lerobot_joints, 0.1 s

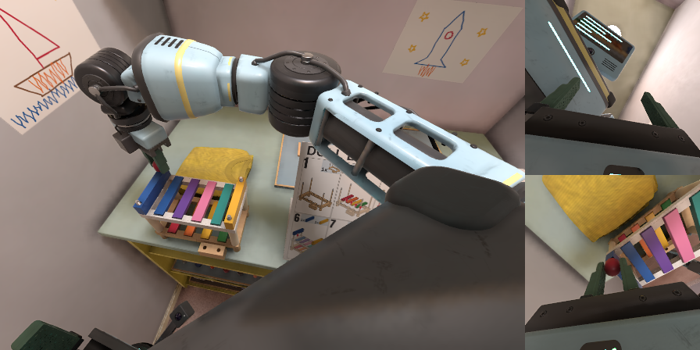R joints 114 2 -90 59 -89 91 121, 582 4 180, 0 0 -100, -91 -42 0, 26. L joints 1 6 -28 126 164 -71 26, 225 92 306, 0 -20 98, 77 63 13, 110. Torso joints 440. Base. Head -30 50. Camera 162 -39 547, 56 -32 -76, -50 -87 0
{"right_j1.pos": 114.5, "right_j2.pos": 2.3, "right_j3.pos": -90.4, "right_j4.pos": 58.7, "right_j5.pos": -88.5, "right_j6.pos": 90.5, "right_j7.pos": 121.4, "right_grip.pos": 24, "left_j1.pos": 0.8, "left_j2.pos": 5.9, "left_j3.pos": -27.7, "left_j4.pos": 126.2, "left_j5.pos": 163.8, "left_j6.pos": -71.3, "left_j7.pos": 26.5, "left_grip.pos": 100, "t1.pos": 439.7, "forward.pos": 0.0, "left.pos": 0.0, "turn_left.pos": 0.0, "pan.pos": -30.1, "tilt.pos": 49.9}

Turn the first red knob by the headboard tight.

{"right_j1.pos": 114.4, "right_j2.pos": 2.2, "right_j3.pos": -90.5, "right_j4.pos": 58.7, "right_j5.pos": -88.5, "right_j6.pos": 90.5, "right_j7.pos": 135.5, "right_grip.pos": 0, "left_j1.pos": 0.8, "left_j2.pos": 5.9, "left_j3.pos": -27.7, "left_j4.pos": 126.2, "left_j5.pos": 163.8, "left_j6.pos": -71.3, "left_j7.pos": 26.5, "left_grip.pos": 100, "t1.pos": 439.6, "forward.pos": 0.0, "left.pos": 0.0, "turn_left.pos": 0.0, "pan.pos": -30.1, "tilt.pos": 49.9}
